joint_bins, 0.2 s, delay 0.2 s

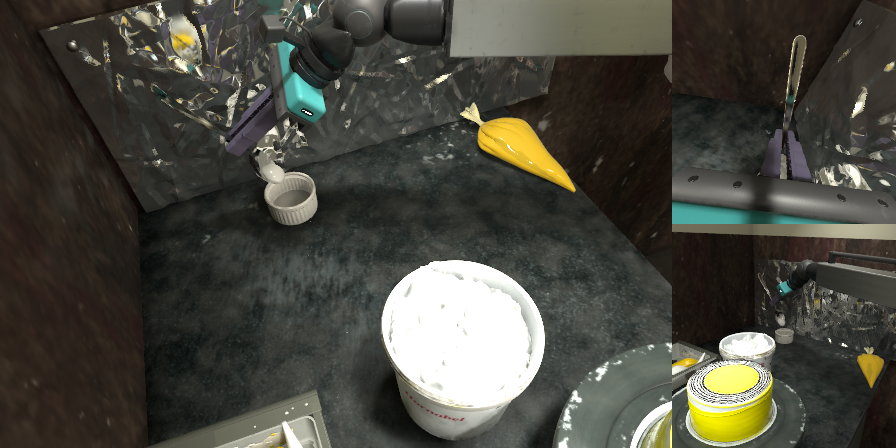R joints -19 91 313 10 -42 -26, 1018 367 181, 67 35 -65, 58 -79 17, 9. Torso joints 676. Camera 560 791 646, 39 -54 -75, -88 -47 -12

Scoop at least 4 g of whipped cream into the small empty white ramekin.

131 121 110 173 150 85 0 128
